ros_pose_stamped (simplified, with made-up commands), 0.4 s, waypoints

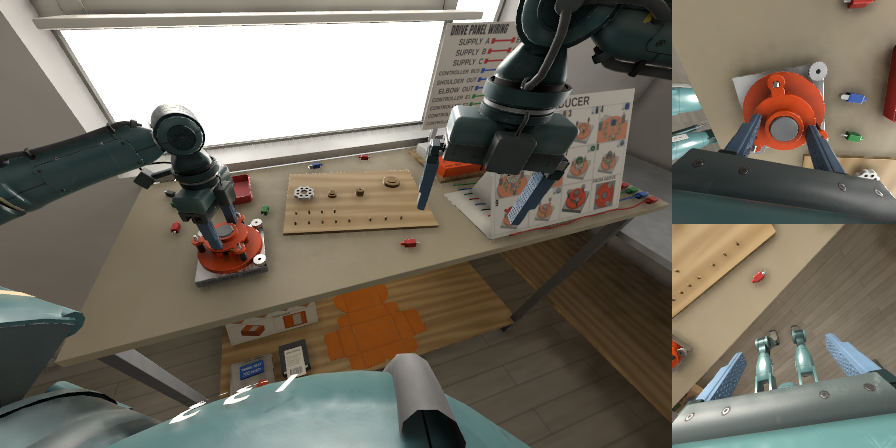R 408 -86 219, 0 0 -100, 0 -100 0, 110. L 394 337 78, 1 0 -100, 99 16 1, 62. Base. Camera 109 21 430, 71 19 -68, 26 -97 0
right_pose: {position: {x: 0.4076, y: -0.0858, z: 0.2192}, orientation: {x: -1.000, y: 0.000, z: 0.000, w: 0.000}}
right_gripper: {position: 0.1100}
left_pose: {position: {x: 0.3940, y: 0.3374, z: 0.0780}, orientation: {x: 0.647, y: 0.763, z: 0.003, w: 0.004}}
left_gripper: {position: 0.0624}
base: {forward: 0.0000, left: 0.0000, turn_left: 0.000}

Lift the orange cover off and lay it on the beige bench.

left_pose: {position: {x: 0.3941, y: 0.3375, z: 0.0779}, orientation: {x: 0.647, y: 0.763, z: 0.003, w: 0.004}}
left_gripper: {position: 0.0427}
base: {forward: 0.0000, left: -0.0001, turn_left: 0.000}
